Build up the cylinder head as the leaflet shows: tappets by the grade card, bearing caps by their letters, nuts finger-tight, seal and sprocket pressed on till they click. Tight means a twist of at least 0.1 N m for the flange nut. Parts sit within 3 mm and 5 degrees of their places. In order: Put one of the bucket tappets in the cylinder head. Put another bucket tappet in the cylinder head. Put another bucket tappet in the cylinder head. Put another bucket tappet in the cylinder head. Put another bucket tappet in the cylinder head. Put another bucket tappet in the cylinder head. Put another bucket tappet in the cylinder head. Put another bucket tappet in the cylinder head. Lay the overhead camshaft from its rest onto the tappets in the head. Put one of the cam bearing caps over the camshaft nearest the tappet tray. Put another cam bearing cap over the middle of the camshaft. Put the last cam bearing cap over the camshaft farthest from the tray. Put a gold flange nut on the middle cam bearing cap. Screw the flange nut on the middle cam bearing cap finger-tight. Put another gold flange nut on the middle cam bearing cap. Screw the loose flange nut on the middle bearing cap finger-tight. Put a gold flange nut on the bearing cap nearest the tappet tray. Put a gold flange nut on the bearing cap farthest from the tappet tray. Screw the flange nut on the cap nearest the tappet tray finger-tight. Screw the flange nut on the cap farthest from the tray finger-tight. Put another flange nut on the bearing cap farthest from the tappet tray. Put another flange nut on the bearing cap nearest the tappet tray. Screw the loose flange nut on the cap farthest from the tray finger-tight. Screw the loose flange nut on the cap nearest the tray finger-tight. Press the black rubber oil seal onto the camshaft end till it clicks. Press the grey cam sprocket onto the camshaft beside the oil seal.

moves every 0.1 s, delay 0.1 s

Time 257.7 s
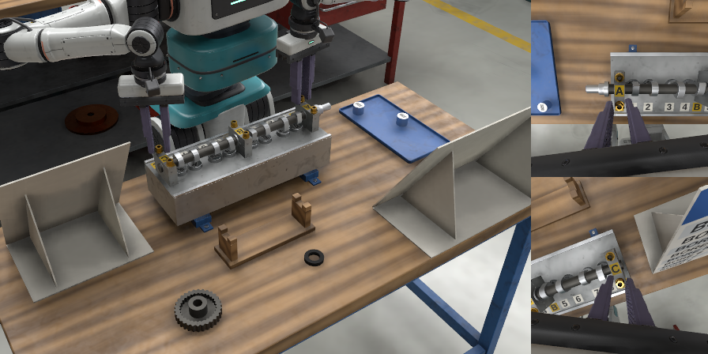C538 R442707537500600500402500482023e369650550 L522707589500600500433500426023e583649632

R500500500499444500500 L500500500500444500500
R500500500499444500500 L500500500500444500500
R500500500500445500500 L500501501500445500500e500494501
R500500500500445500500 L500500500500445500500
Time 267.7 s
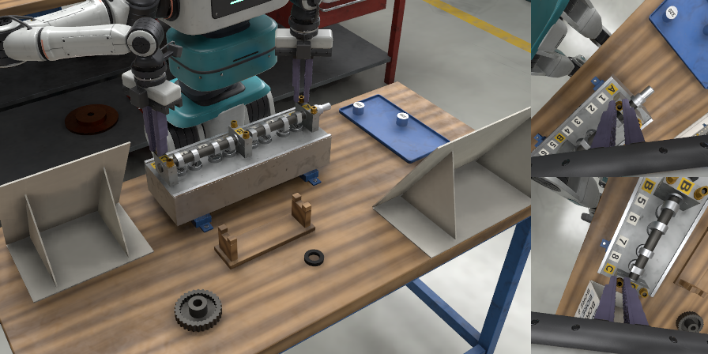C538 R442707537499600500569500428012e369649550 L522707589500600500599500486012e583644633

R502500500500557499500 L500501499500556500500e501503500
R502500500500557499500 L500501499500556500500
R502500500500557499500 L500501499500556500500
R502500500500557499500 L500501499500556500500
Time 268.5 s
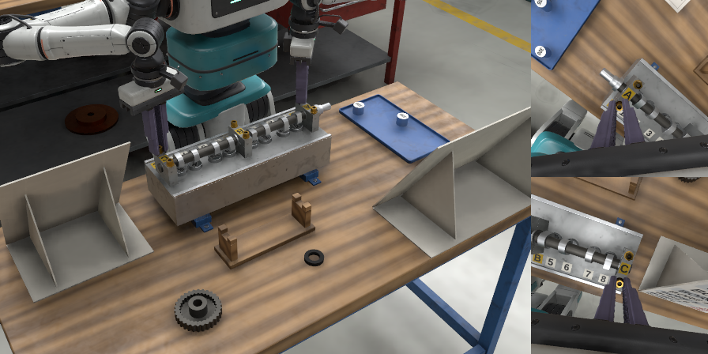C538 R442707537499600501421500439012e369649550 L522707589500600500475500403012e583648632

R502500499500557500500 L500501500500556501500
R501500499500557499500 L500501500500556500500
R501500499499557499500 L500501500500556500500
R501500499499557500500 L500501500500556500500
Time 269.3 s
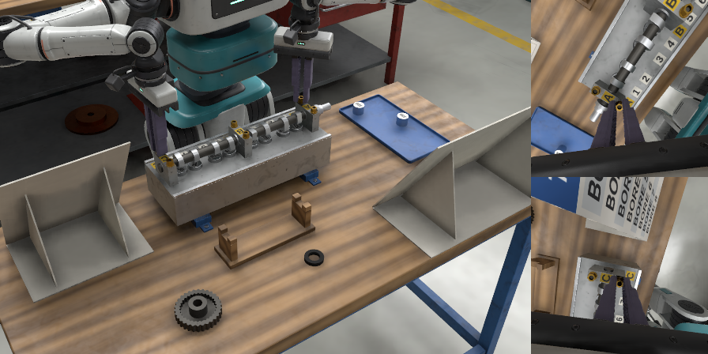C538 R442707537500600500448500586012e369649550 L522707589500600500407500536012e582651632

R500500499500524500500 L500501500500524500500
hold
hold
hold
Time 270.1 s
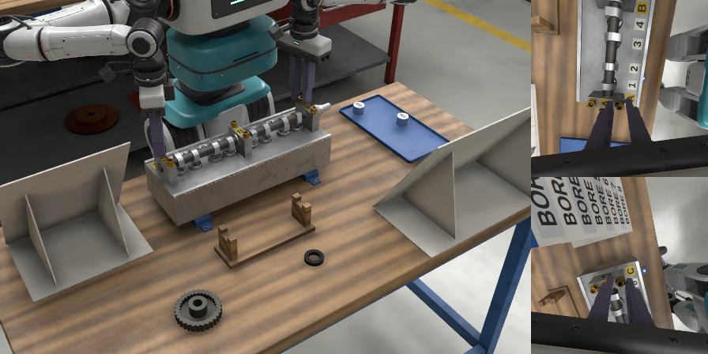C538 R442707537500600500483500599023e369649550 L522707589500600500426500567023e583651632

R500500500500455500500 L500500500500455500500
R500501500500448500500 L500500500500448500500
R500501500500445500500 L500500500500445500500e502495502
R500500500500444500500 L500500500500444500500
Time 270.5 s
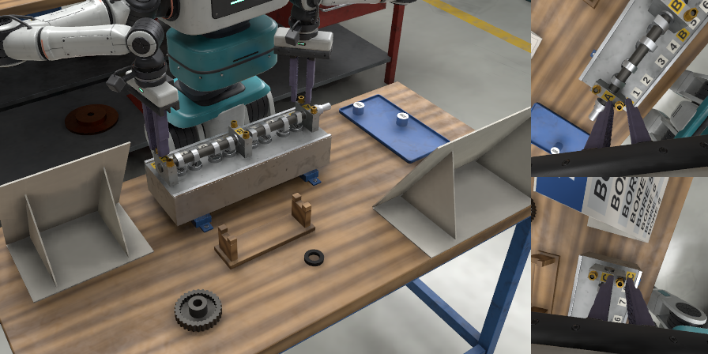C538 R442707537500600500429500570023e369649550 L522707589500600500401500511023e583651632

R500500500500444500500 L500500500500444500500
R500500500500444500500 L500500500500444500500
R500500500500444500500 L500500500500444500500
R500500500500444500500 L500500500500444500500e501496501
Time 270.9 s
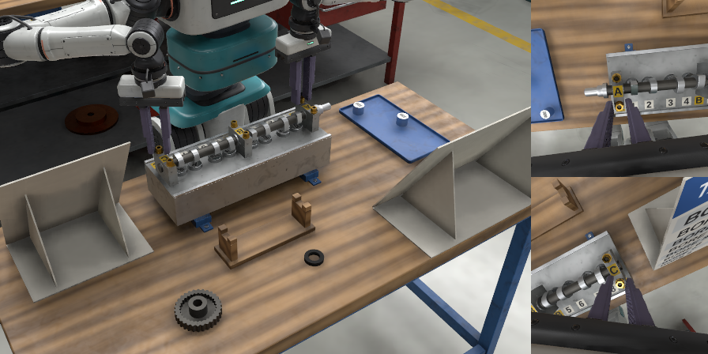C538 R442708537500600500400500493023e369649550 L522707589500600500426500433023e583649632

R500500500500444500500e500501500 L500500500500444500500
R500500500500444500500 L500500500500444500500e499493500
R500500500500444500500 L500500500500445500500
R500499500500444499500 L500500500500445500500
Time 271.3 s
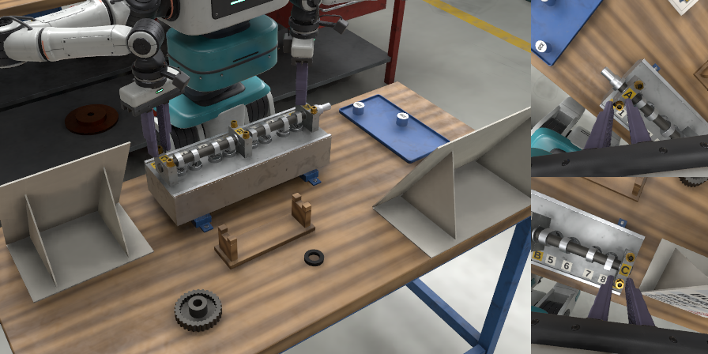C538 R442708537499600500439500421023e369650550 L522707589500600500501500400023e583648632

R500500500500444500500 L500500500500444500500
R500500500500444500500 L500500500501444500500
R500500500500444500500 L500500500501444500500
R500500500500445500500 L500500500500444500500e499493500
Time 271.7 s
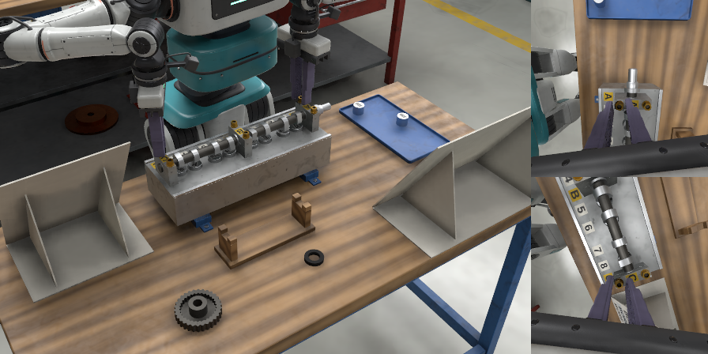C538 R442707537500600500519500402023e369650550 L522707589500600500575500434023e583646632

R500500500500445500500 L500500500500444500500
R500501500500444500500 L500500500500444500500
R500500500500444500500 L500500500500444500500
R500500500500444500500 L500500500500444500500
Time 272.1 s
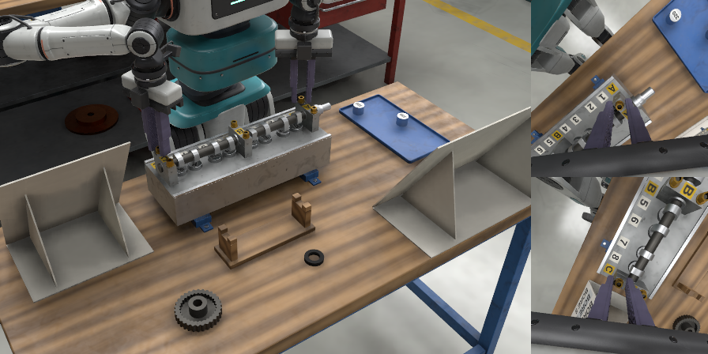C538 R442708537500600500585500448023e369649550 L522707589500600500599500512023e583644632

R500500500500444500500 L500500501500445500500e500491502
R500500500500445500500 L500500500500446500500
R500500500500451500500 L500500500499451500500
R500500500500460500477 L500500500500459500477
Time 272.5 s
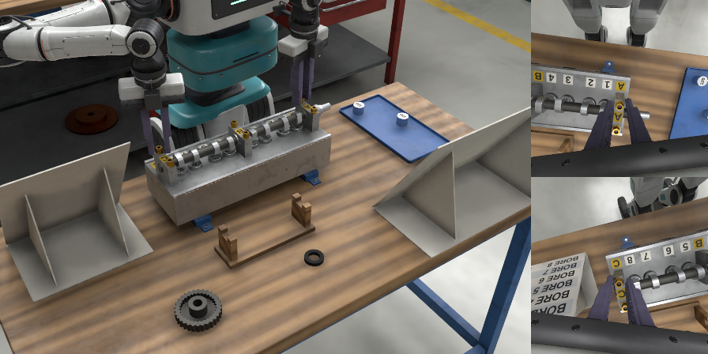C538 R442707537500600500596500529023e369649550 L522707589500600500558499581023e582641633

R500500500499476500500 L500500500500476500500
hold
R500500500500499500500 L500500500500499500500
hold
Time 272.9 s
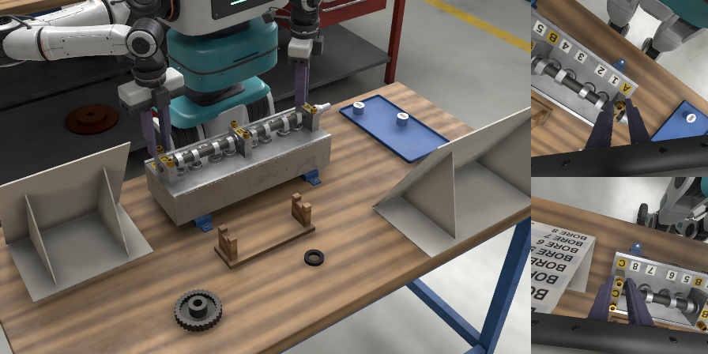C538 R442708537500600500578500563023e369649550 L522707589500600500523500597013e582640633

hold
hold
hold
R501500501500517500500 L500500500500517501500
R501500501500535500500 L500500500500535501500
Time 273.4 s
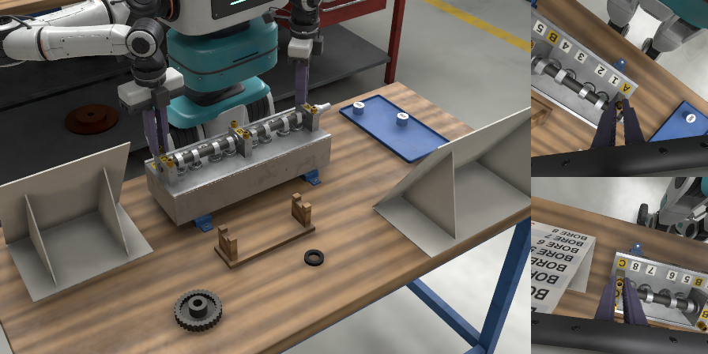C538 R442707537500600500580500560012e369649550 L522707589500600500525499597012e582640633

R501500501501546500500 L500500500500546500500
R501500501501552500500 L500500500500552500500
R501500501500556499500 L500500500500555500500
R501500501500557499500 L500500500500556500500e501504500
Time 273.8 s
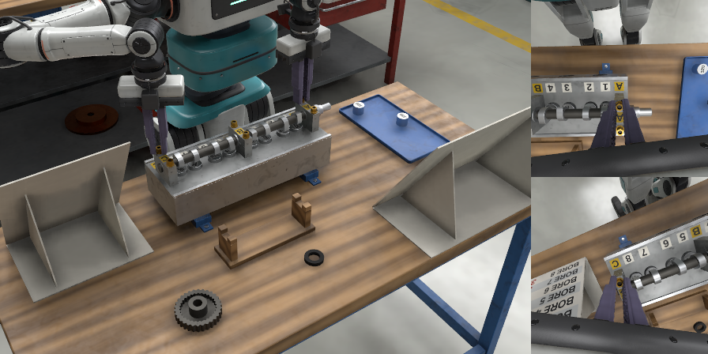C538 R442707537499600500600500494012e369649550 L522707589500600500583500556012e583643633

R501500501500556499500 L500500500500556500500
R501500501500556499500 L500500500500556500500
R502500501500557499500 L500500500500556500500
R502500500500557499500 L500500500500556500500e500502500
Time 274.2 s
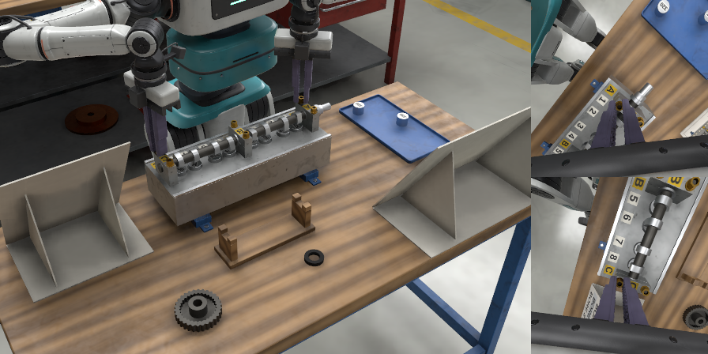C538 R442708537499600499562500421012e369649550 L522707589500600500597500476012e583645632

R502500500500556499500 L500500500500556500500
R502500500500556499500 L500500500500556500500
R502500500500556499500 L500500500500556500500
R502500500500557499500 L500500500500556500500
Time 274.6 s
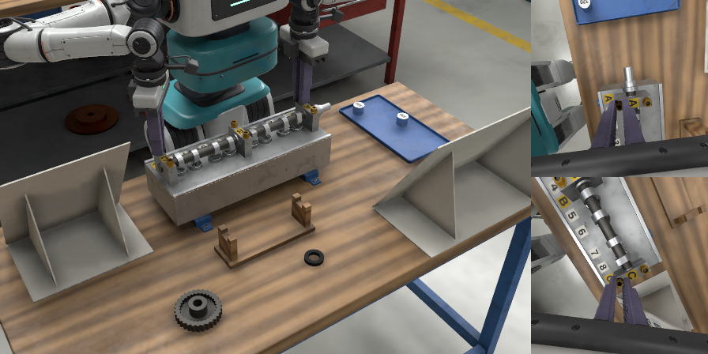C538 R442708537499600500482500402012e369650550 L522707589500600500546500411012e583647632

R502500500500557499500 L500500500500556500500e500501500
R502500499500556499500 L500500500500556500500
R502500499499556499500 L500500500500556500500
R502500499499557499500 L500500500500556500500
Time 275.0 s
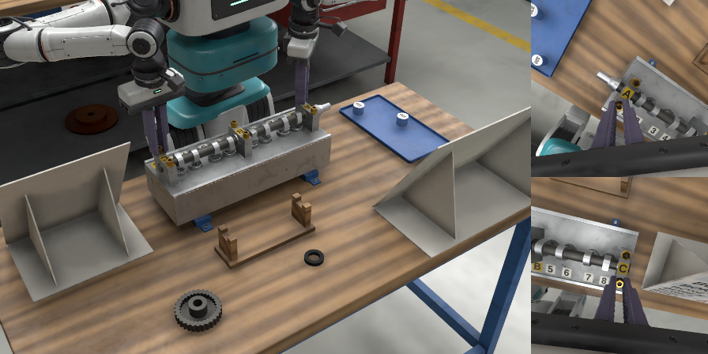C538 R442708537499600500415500447012e369650550 L522707589500600500465500406012e583648632

R502500499499557499500 L500500500500556500500
R501500499500557500500 L500500500501556500500e500502499
R501500499500556500500e500498500 L500500500501556500500
R501500499499556500500 L500500500500556500500
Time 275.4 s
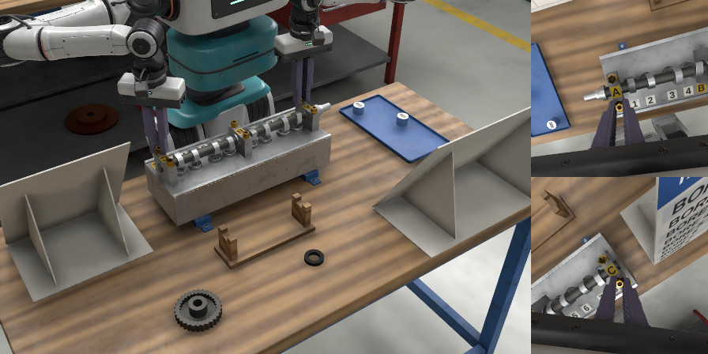C538 R442708537500600501404499529012e369649550 L522707589500600500407500464012e583650632

R501500499499557500500 L500500500500556500500
R501500499500556500500 L500500500500555500500e500501499
R501500499500550500500 L500500500500549500500
R500500499500540500511 L500500500500540500511
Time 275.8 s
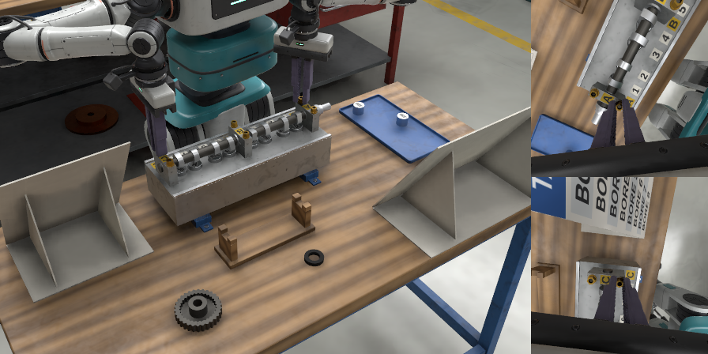C538 R442708537500600500457500590012e369649550 L522707589500600500410500544012e582652632

R500500500500524500500 L500500500500524500500
hold
hold
hold
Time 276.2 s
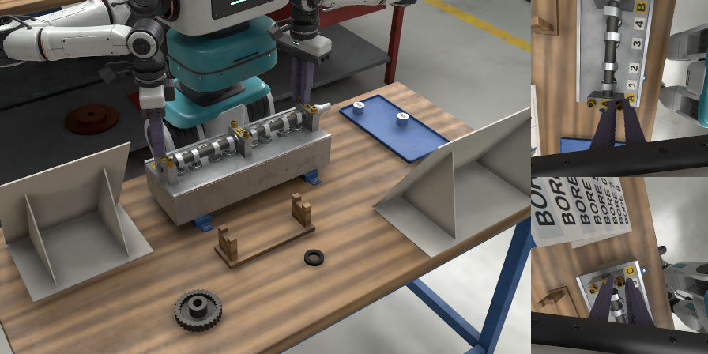C538 R442708537500600500485500599023e369649550 L522707589500600500427500568023e582652631

hold
R500500500500497500500 L500500500500497500500
R500500500500483500500 L500500500500483500500
R500500500500467500500 L500500500500467500500
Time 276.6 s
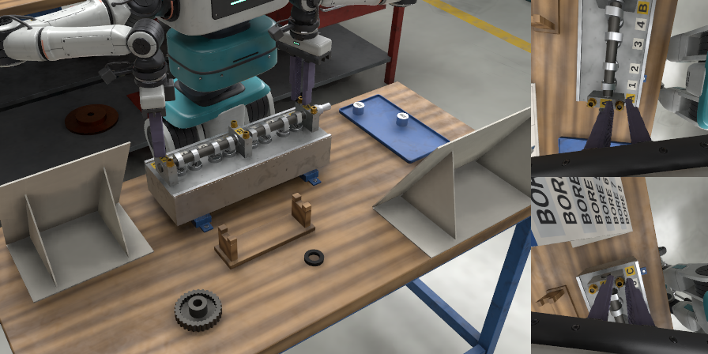C538 R442708537500600500480500598023e369649550 L522707589500600500424500565023e582652631

R500501500500455500500 L500500500500455500500e501495501
R500500500500448500500 L500500500500448500500
R500500500500445500500 L500500500500445500500
R500500500500444500500 L500500500500444500500
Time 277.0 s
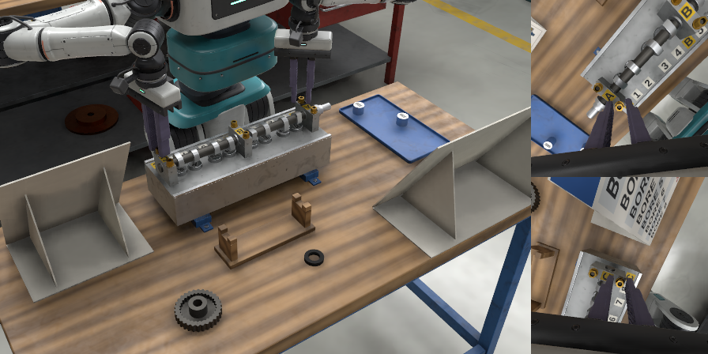C538 R442708537500600500422499562023e369649550 L522707589500600500400500500023e583651632

R500500500500444499500 L500500500500444500500
R500500500500444499500 L500500500500444500500e502495502
R500500500499444500500 L500500500500444500500
R500500500499444500500 L500500500500444500500
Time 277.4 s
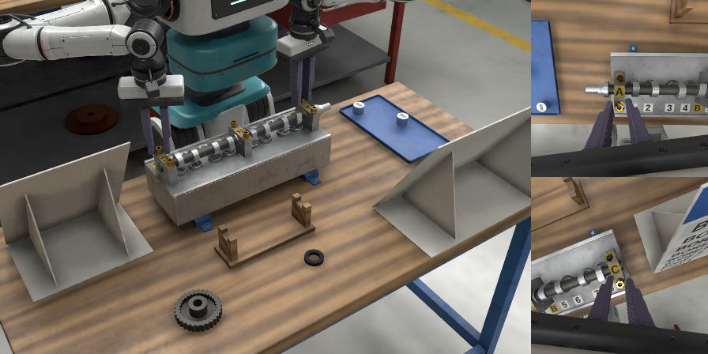C538 R442708537500600500401500483023e369649550 L522707589500600500433500426023e583650632

R500500499500444500500 L500500500500444500500
R500500499500444500500 L500500500500445500500
R500500500500444500500 L500500500500445500500e499493500
R500500500500444500500 L500500500500444500500
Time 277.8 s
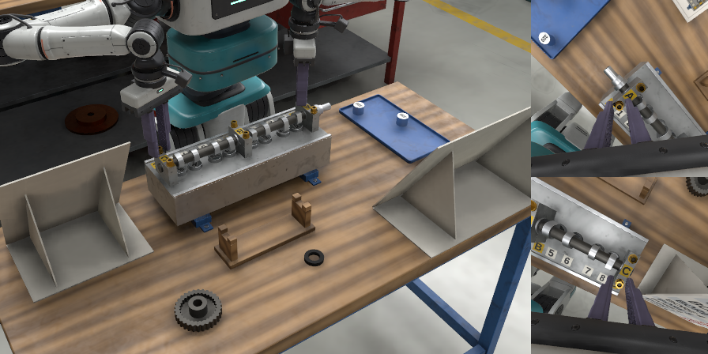C538 R442708537500600500447500415023e369649550 L521708589500600500511500401023e583649632

R500499500500444500500 L500499500500444500500
R501499500500445500500 L500499500500444500500
R500500500500445500500 L500500500500444500500
R500501500500444500500 L500501500500444500500e501495501
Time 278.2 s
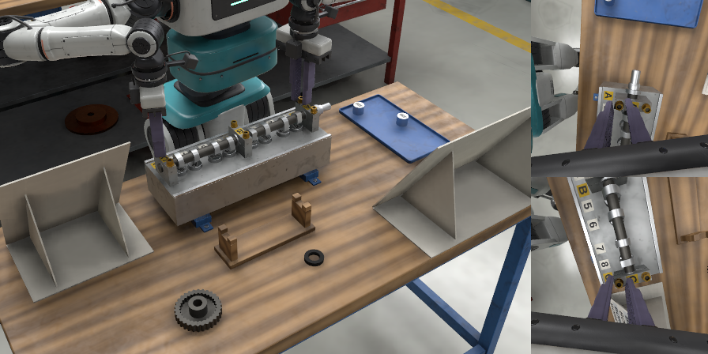C538 R442708537500600500528500404023e369649550 L522707589500600500581500442023e583646632

R500501500500444500500e500499499 L500500500500444500500
R500500500500444500500 L500500500500444501500
R500500500500444500500 L500500500500444501500e499493501
R500500500500444500500 L500500500500444500500
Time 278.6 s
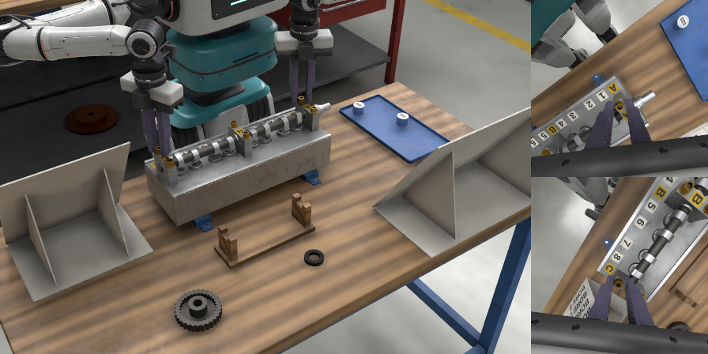C538 R442708537500600500590500457023e369649550 L522708589500600500597500522023e583645633

R499500500500444501500 L500500500500445500500
R500500500499445500500 L500500500500446500500
R500500500500451500500 L500500500500450500500
R500500500500460500477 L500500500500459500477
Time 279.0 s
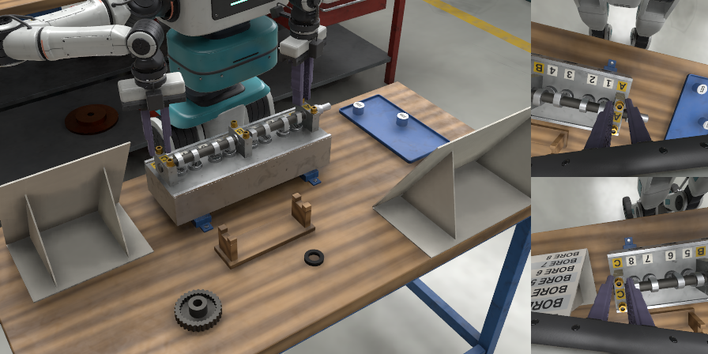C538 R442708537500600500593500537023e369649550 L522707589500600500550500587023e583642633

R500500500500476500500 L500500500500476501500
hold
hold
R501500501500500500500
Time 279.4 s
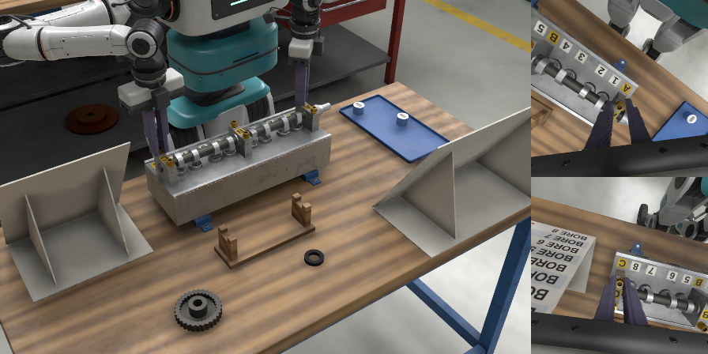C538 R442708537500600500578500563012e369649550 L522707589500600500522500597017e583641633

hold
hold
hold
R501500500500516500500 L500500500500516500500
R501500500500533500500 L500500500500533500500e499499499
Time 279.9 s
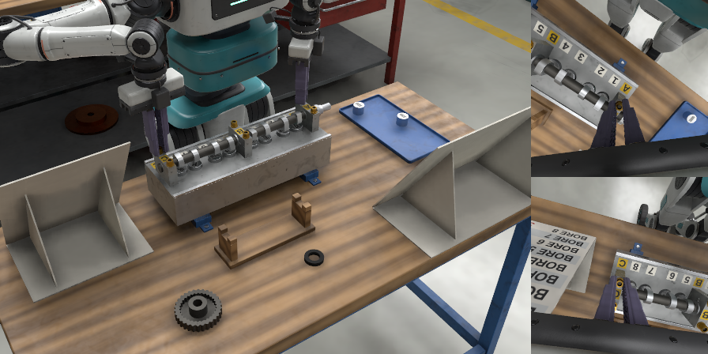C538 R442708537500600500578500563012e369649550 L522707589500600500523500597012e583641633

R501500501500544500500 L500500500500544500500
R501500501500551499500 L500500500500550500500
R501500501500553499500 L500500500500552500500
R501500501500553499500 L500500500500553500500
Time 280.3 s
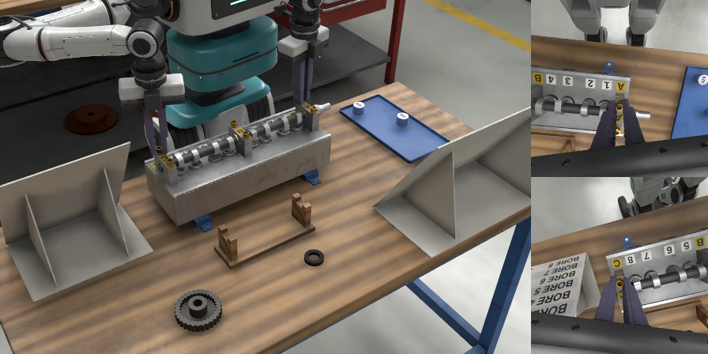C538 R442708537500600500600500507012e369649550 L522707589500600500575500567012e583642633

R501500501500554499500 L500500500500553500500
R501500501500554499500 L500500500500553500500
R502500501500553499500 L500500500500553500500e501503500
R502500500500553499500e501502498 L500500500500553500500
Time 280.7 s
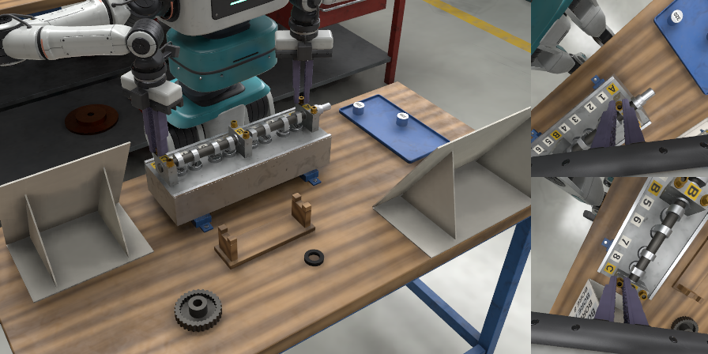C538 R442708537500600500575500434012e369648550 L522708589500600500600500493012e583646632

R502500500500554499500 L500500500500553500500
R502500500500554499500 L500500500500553500500
R502500500500554499500 L500500500500554501500e501502501
R502500500500554499500 L500500500500554501500
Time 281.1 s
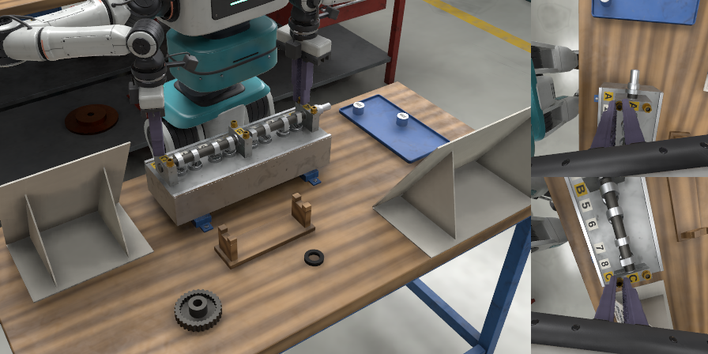C538 R442708537499600500505500400012e369649550 L522708589500600500565500424012e583647632

R502500500500553499500 L500500500500553500500
R502500500500553499500 L500500500500553500500
R502500499500554499500 L500500500500553500500
R502500499499553499500 L500500500500552500500
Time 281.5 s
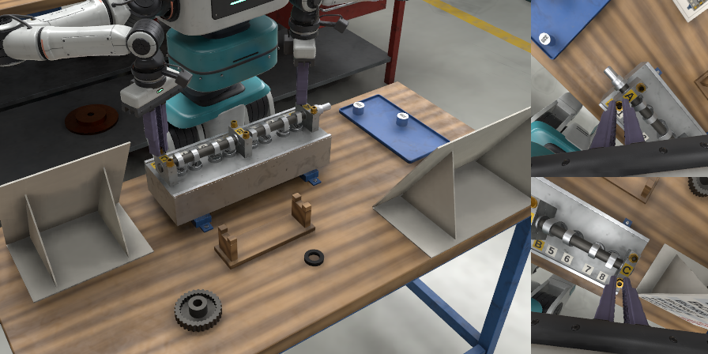C538 R442708537499600500433500426012e369649550 L522708589500600500490500401012e583649632

R502500499499547499500 L500500500500547500500e500500500
R502500499500542500500 L500500500500541500500
R501501499500539500500 L500500500500538500500
R501501499500538499500 L500500500500537501500
